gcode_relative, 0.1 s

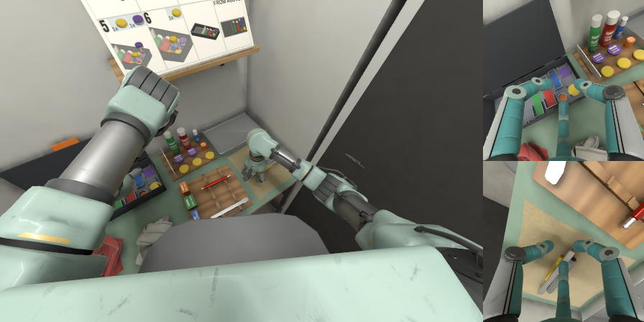R 480 -99 859, 1 0 -100, 89 46 1, 36, tips 0 -26 147, 22 13 147, -23 13 147. L 430 369 1014, 74 21 -65, 42 -89 20, 39, tips 0 28 147, 24 -14 146, -24 -14 146. Base. Head -5 55. Camera 98 -6 1533, 57 -5 -82, -9 -100 0

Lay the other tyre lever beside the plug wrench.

T1 G91 G1 X-12.3 Y11.5 Z0.7 A0.1 B0.4 C-0.7 S35.8
